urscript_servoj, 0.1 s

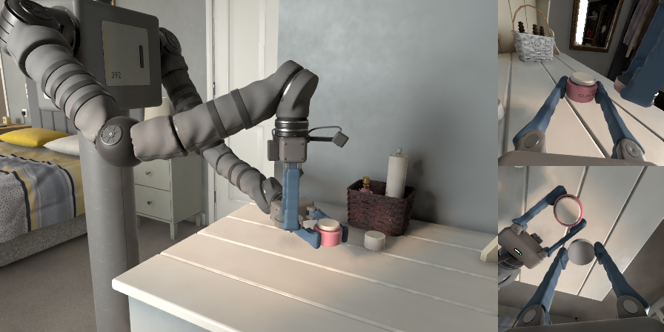R joints 49 10 -29 73 89 -147 -118, 630 -168 855, 2 0 -100, 38 -92 1, 56. L joints 29 -3 -39 54 -36 13 -136, 701 -129 810, 75 -66 -4, -66 -75 0, 52. Camera 817 -827 1120, -38 90 -23, 92 39 1
servoj([0.8591, 0.1788, -0.5055, 1.2728, 1.5500, -2.5576, -2.0581]) # right
rq_move(140) # right
servoj([0.5131, -0.0472, -0.6764, 0.9458, -0.6258, 0.2344, -2.3679]) # left
rq_move(147) # left

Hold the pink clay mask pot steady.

servoj([0.7482, 0.2368, -0.5161, 1.3341, 1.4726, -2.4345, -2.1516]) # right
rq_move(159) # right
servoj([0.6181, -0.0396, -0.7889, 0.8238, -0.5947, 0.1796, -2.2473]) # left
rq_move(163) # left
